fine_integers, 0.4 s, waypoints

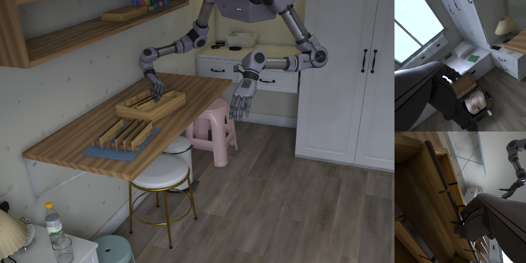R 379 -311 955, 48 29 -83, -56 83 -3, 0, tips 16 40 124, 21 55 125, 5 53 124, -11 40 61, -27 36 54. L 306 367 1099, 7 -2 -100, -86 -51 -5, 96, tips 15 12 123, 26 -105 124, 5 -106 125, -16 -106 122, -40 -102 103. Base. Camera 1186 1591 1757, -44 -78 -44, -86 51 -4
37893,-31097,95509,-7581,24425,1952,0,1577,4048,12383,2113,5511,12534,500,5308,12436,-1138,3973,6073,-2691,3649,5418,30564,36691,109938,-27162,15386,-1047,9600,1501,1197,12309,2592,-10542,12444,500,-10619,12530,-1612,-10634,12168,-3972,-10202,10318,0,0,0

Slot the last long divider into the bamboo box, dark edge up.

37965,-31003,93374,-7551,24348,1995,0,2088,7170,10769,2013,3709,11724,500,3802,11568,-1133,3975,6064,-2706,3640,5417,30597,36739,109961,-27162,15386,-1049,9600,1500,1195,12310,2592,-10540,12445,500,-10616,12531,-1612,-10634,12168,-3972,-10201,10319,0,1,1
